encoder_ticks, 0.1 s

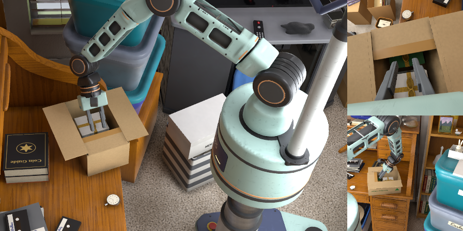R joints 39 66 20 85 8 55 41, 543 -132 114, -16 55 -82, 96 29 0, 30. Torso joints 258. Camera 619 1094 1580, -17 -65 -74, -98 15 10
2487,2796,2278,3019,2139,2676,2514,30,258

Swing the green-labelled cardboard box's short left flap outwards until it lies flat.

2477,2816,2276,3031,2141,2643,2512,30,258
